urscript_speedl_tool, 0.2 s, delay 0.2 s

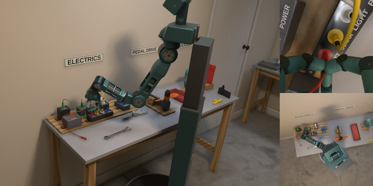R -231 896 1658, -1 100 0, 61 1 -79, 2, tips 0 -11 137, 5 3 135, -10 6 137. Base. Camera 1773, 4 41 91, 100 -9 0

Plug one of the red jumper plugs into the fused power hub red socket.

speedl(in_tool([0.000, -0.001, 0.025, 0.00, 0.00, 0.00]), a=5)
rq_move(255)
set_thumb([0.000, 0.000, 0.000])
set_index([0.000, 0.000, 0.000])
set_middle([0.000, 0.000, 0.000])
set_base([0.000, 0.000, 0.00])
